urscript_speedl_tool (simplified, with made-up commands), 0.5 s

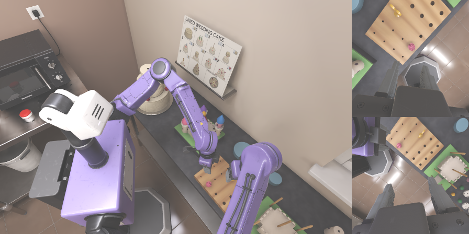R 207 653 240, 1 99 14, 100 -1 -1, 67. L 137 829 357, 17 98 -6, -36 0 -93, 42. Base. Camera 1073, -1 79 61, 100 2 0

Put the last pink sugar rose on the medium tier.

right: speedl(in_tool([0.000, 0.000, 0.000, 0.00, 0.00, 0.00]), a=5)
right: rq_move(73)
left: speedl(in_tool([-0.016, 0.008, 0.239, 0.00, 0.00, 0.00]), a=5)
left: rq_move(142)
set_base([0.000, 0.000, 0.000])
